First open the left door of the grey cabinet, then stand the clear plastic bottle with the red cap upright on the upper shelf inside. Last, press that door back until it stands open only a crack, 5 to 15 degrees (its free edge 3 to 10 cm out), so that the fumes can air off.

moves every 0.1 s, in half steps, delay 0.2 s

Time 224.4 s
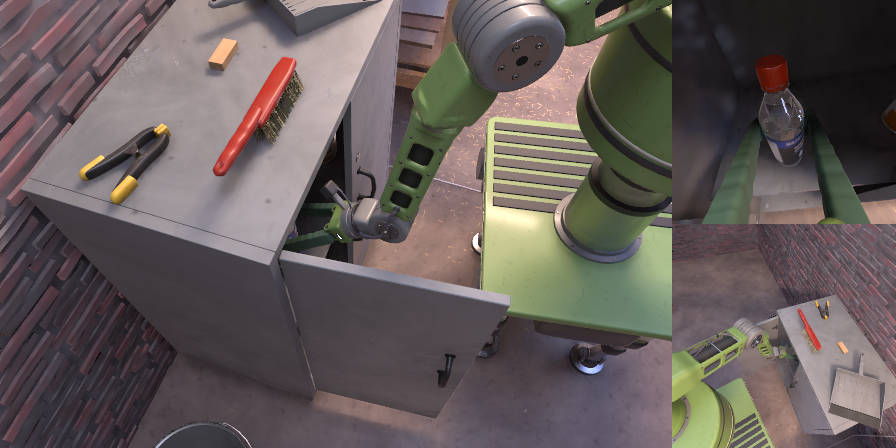C557 R454738398422557526532500595076e547599382

hold
R499500498
hold
R499502498500500500535
hold
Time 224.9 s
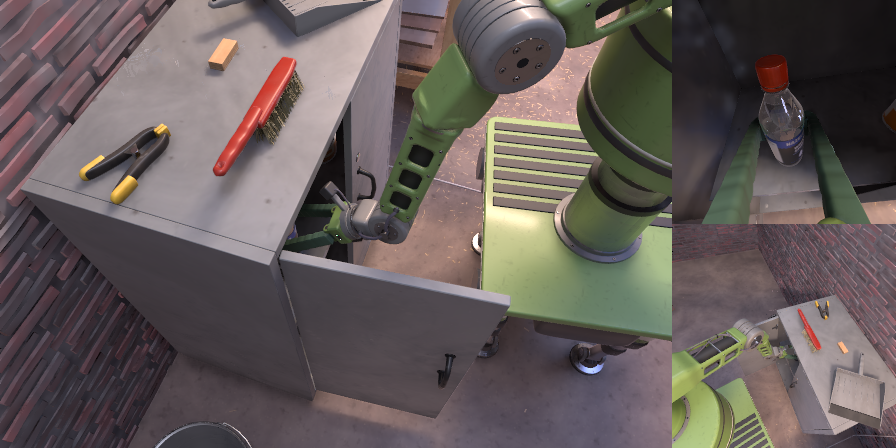C557 R454738398422557527532500595076e547599382

hold
R502502499
hold
R500502500
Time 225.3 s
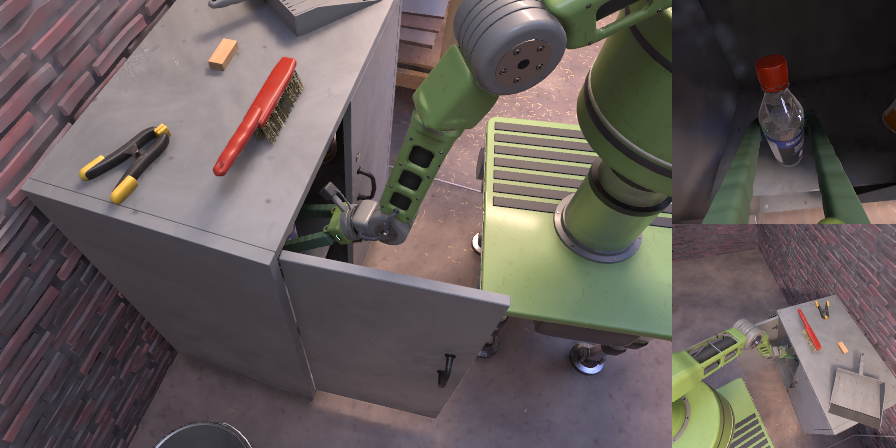C557 R454738397422557527532500595080e547599381

hold
hold
hold
hold
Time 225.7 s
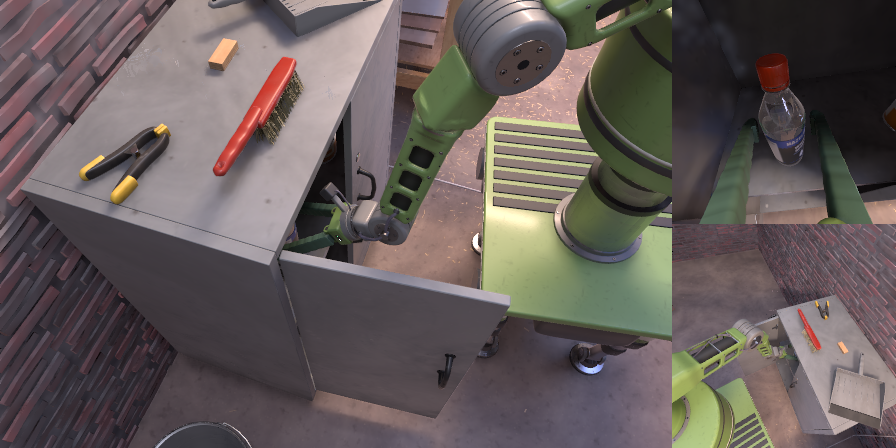C557 R454739397423557527532500595111e548600381

R529490490500500500460
R559480479500500500460
R578474471500500500460
R587472469
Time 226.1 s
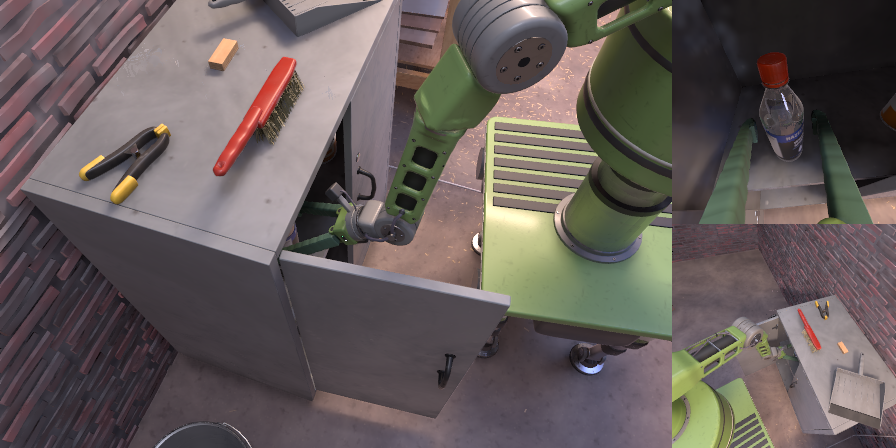C557 R461736395422557526532500595112e547595379

R594470468500502500500
R595470467502504499460
R594472465502506499460
R594474465501506497460
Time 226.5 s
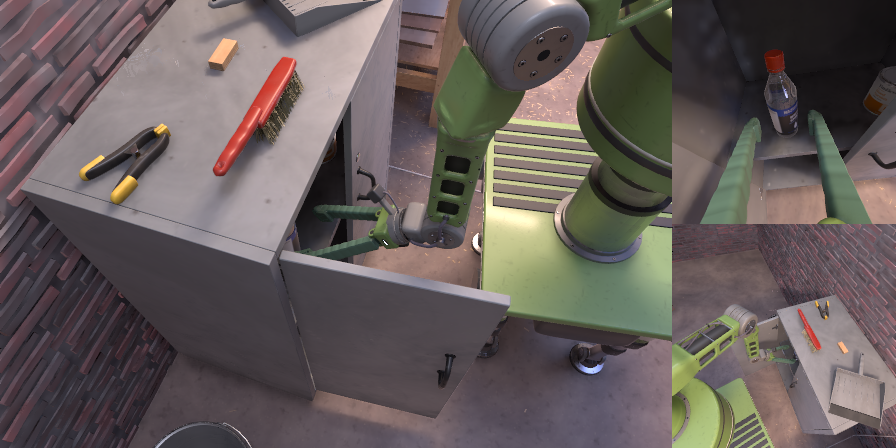C557 R481730388423558526532500595088e547586367

R596474464501506497460
R594474461502508499460
R593478457502508499460
R592480455502510499460
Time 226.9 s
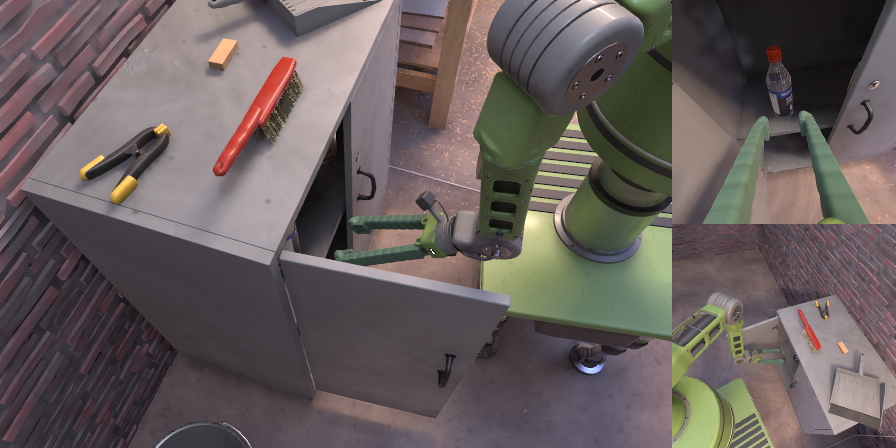C557 R503724380425559530536500593052e554580349

R593482452502510499460
R591482449502510499466
R590484447500512500500
R588486444500512500500
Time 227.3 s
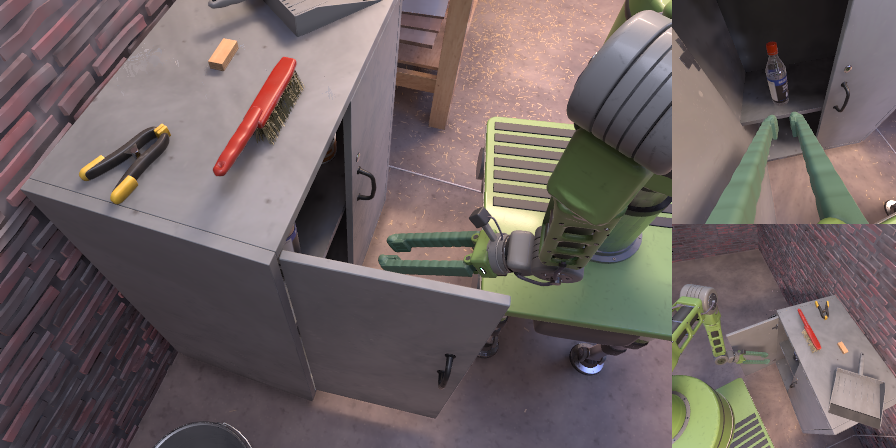C557 R523719370427559535542499591016e570576328

R587488442502514499500
R586490440503514501500
R584490436500514500500
R582490433500514500500
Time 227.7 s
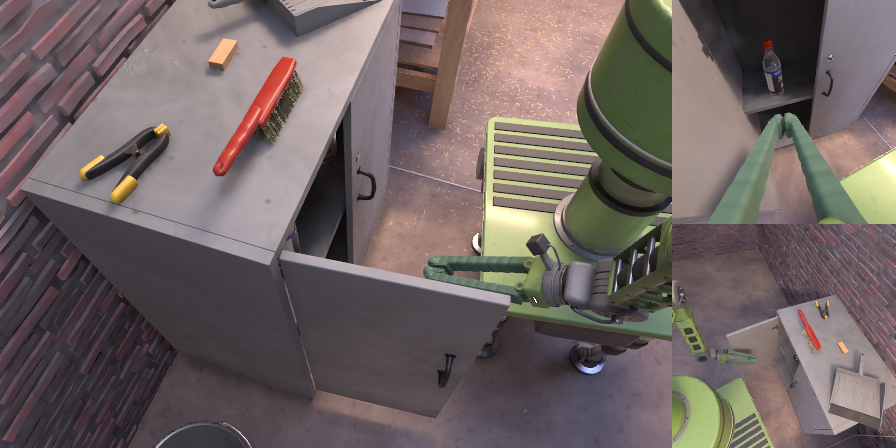C557 R543716358430558541550499586000e594574310

R579490430500516500500
R574490426500516500500
R566490419499516498500
R556488413499516498500
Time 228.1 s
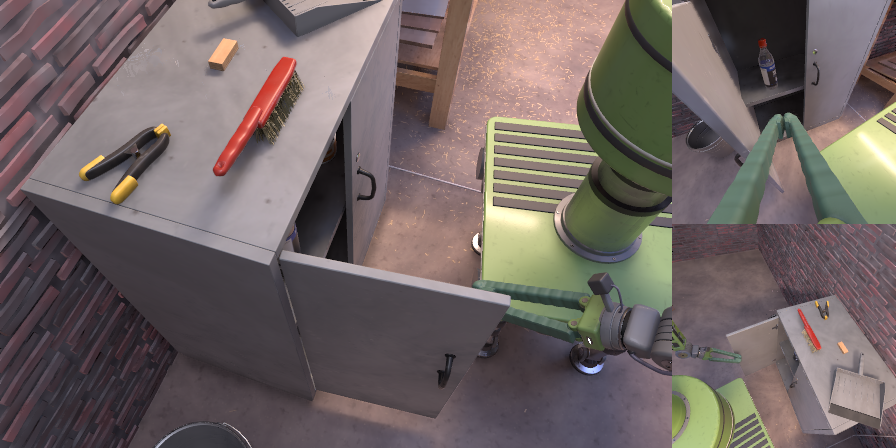C557 R561714343433557549559500581000e615570301

R535486406499518498500
R510486401499518498500
R478484405499518498500
R451482417499520498500
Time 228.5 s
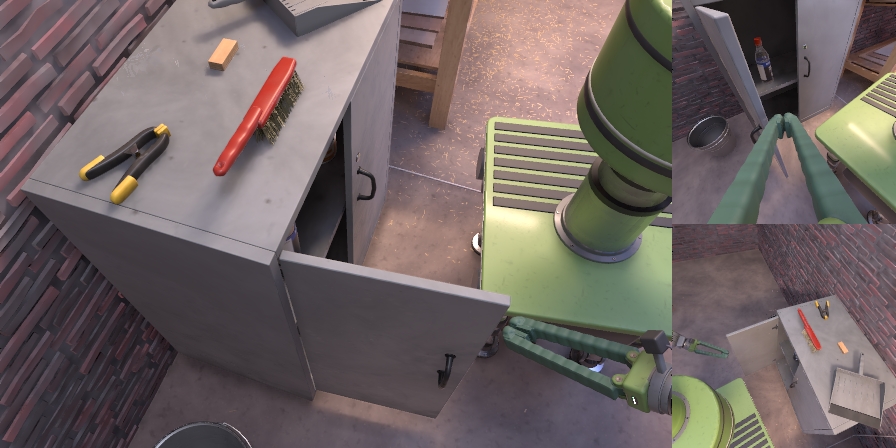C557 R569710322441557557569500572000e623570299

R425482442497520499500
R411484471498518501500
R410486499498516501500
R418488520499514503500
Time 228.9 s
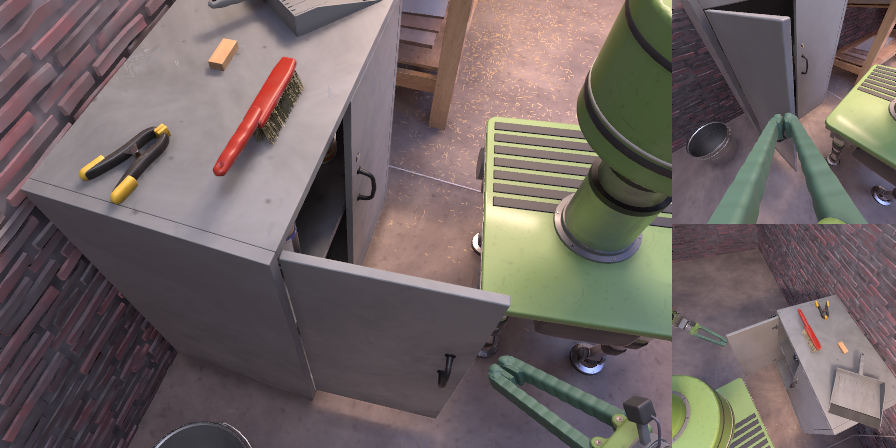C557 R555706309451558565580499560000e610576303

R434490525499508503500
R456494523501504502500
R480496513501502502500
hold
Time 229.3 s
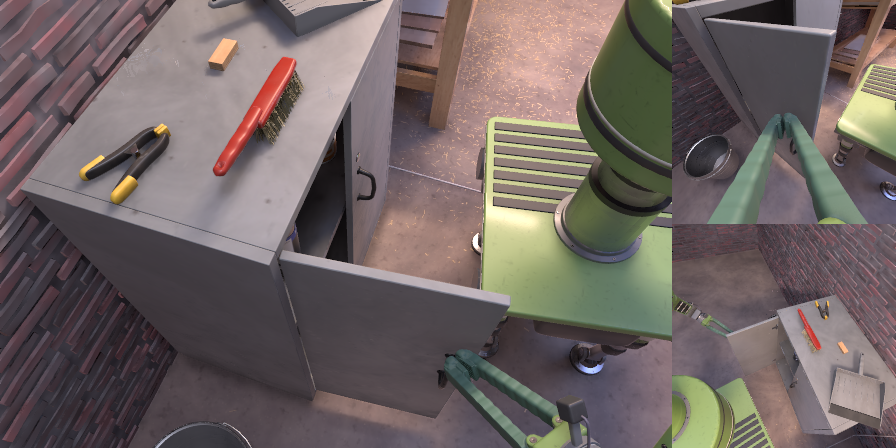C557 R540704313457558569585500553000e599578308

R500500500
hold
R499502503500500500500
R504500512
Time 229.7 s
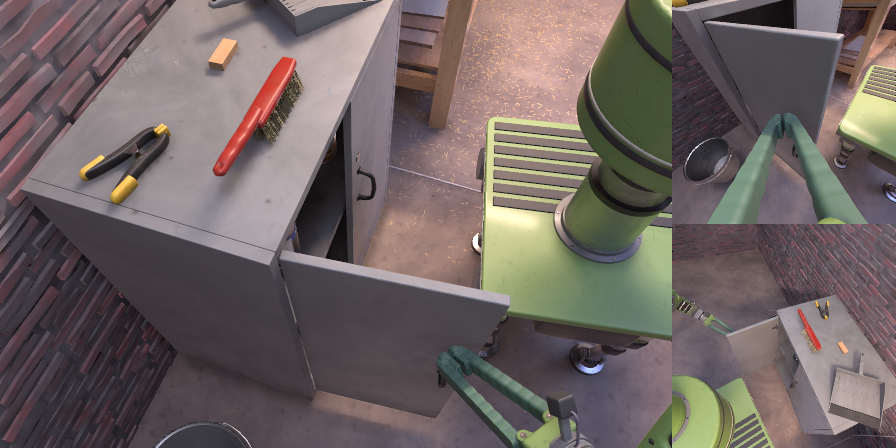C557 R539704314457558569585500553000e599578308

R508500525
R509500536
R510500542
R515500551
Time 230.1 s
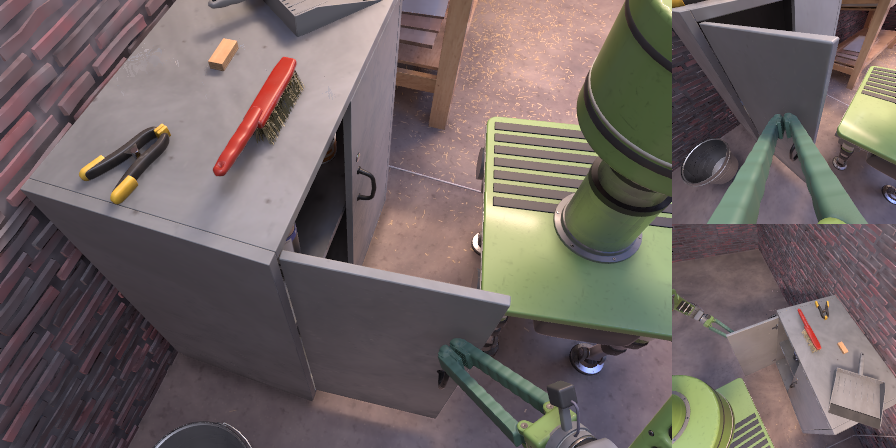C557 R540704319457558569585500553000e598574308

R515498560500498500500
R516498570
R512500577502498499500
R505500585502498499500
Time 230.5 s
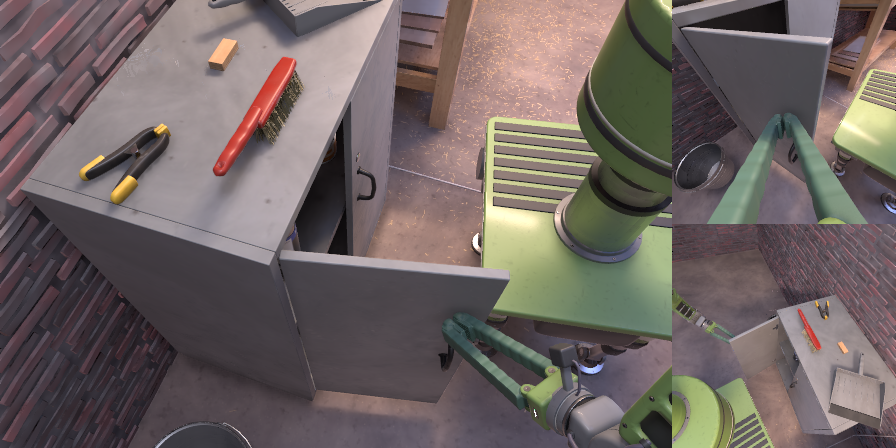C557 R544704332455558568584500554000e596566308

R503500593500498500500
R497500596500496500500
R489500593502496499500
R482500588502496499500
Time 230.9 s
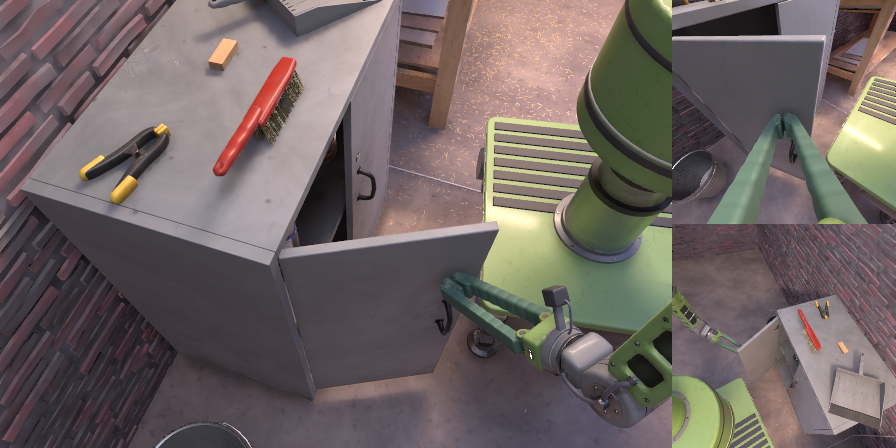C557 R544704353453558567582500557000e590561311

R478500583503496501500
R476498580501496502500
R473498575500496500500
R469500567500494500500
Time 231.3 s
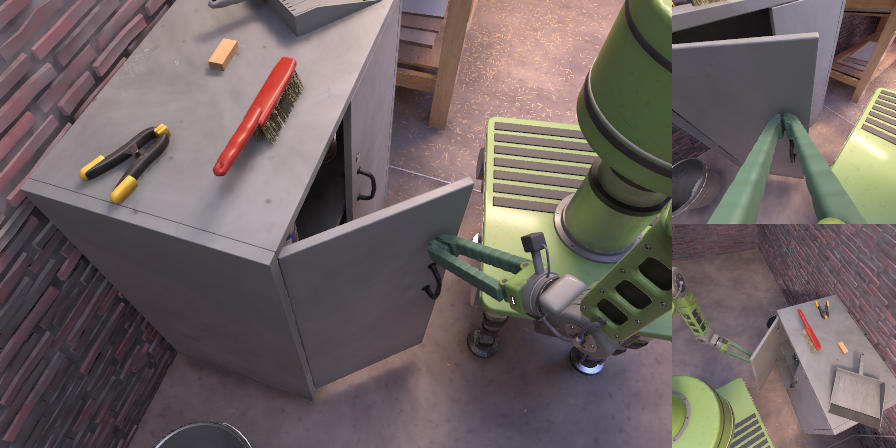C557 R539704372451558565580500560000e579560318

R467500562503494501500
R466500556503496501500
R467500550501496502500
R467500546501494502500
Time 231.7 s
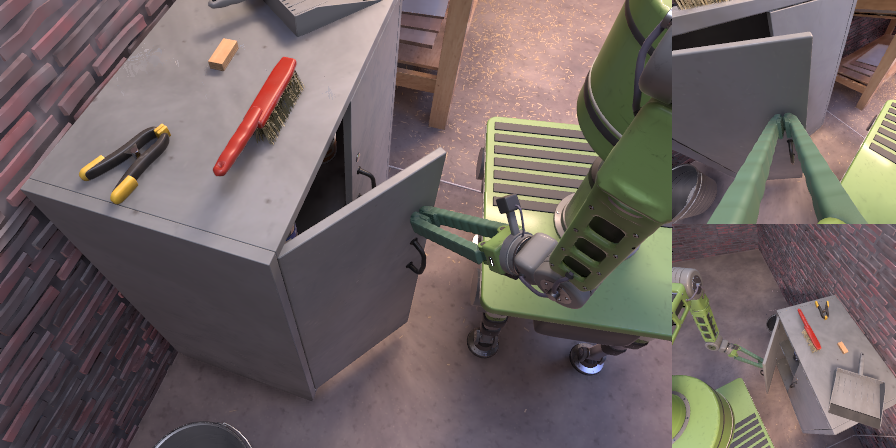C557 R531704386449558564578499563000e568560328

R469500541500494500500
R468498534500496500500
R469498532501496502500
R473500527501496502500
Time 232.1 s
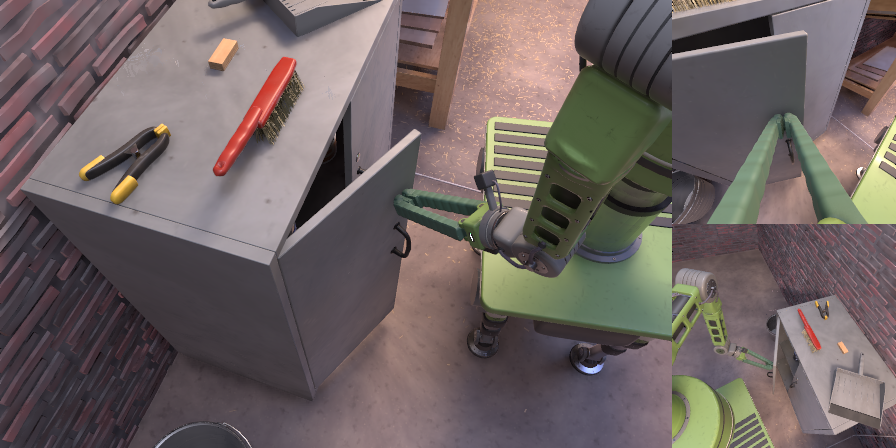C557 R524704395447558562576500565000e560560337

R476500524500496500500
R477500521500496500500
R481500519
R482500514501498502500
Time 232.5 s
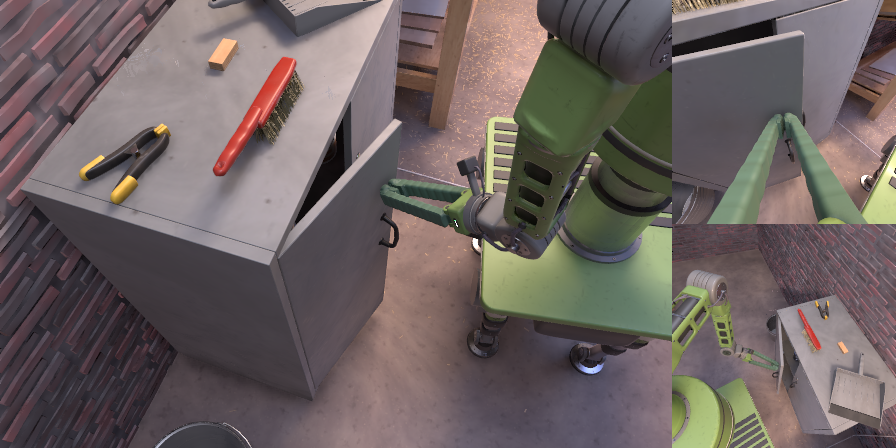C557 R518704400445558560574500568000e554560345

R483500511
R488500508500498500500
R492500506
R497500504500498500500
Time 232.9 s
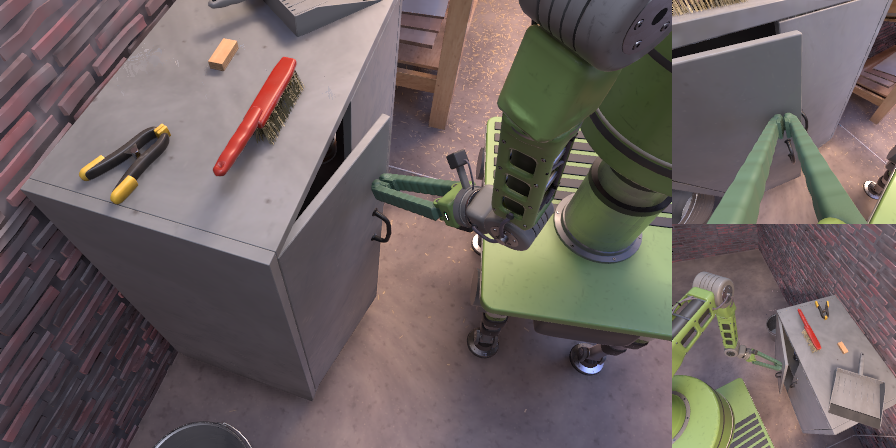C557 R514704403444557560573500568000e552561349

hold
R500500500
hold
R502498499500500500540
R517488489500500500540
